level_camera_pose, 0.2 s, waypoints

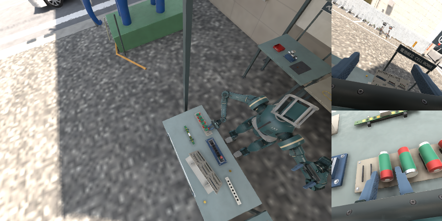R 345 1719 562, -76 57 -31, -38 -1 93, 35. L 751 1097 -1, -89 7 -44, -44 -28 85, 110. Base. Camera 1743, -11 89 44, 99 12 0
R586930390424557469462499593035 L688774250411507456456472585110 B500500500

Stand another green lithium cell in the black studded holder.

R586930390424557469462500593018
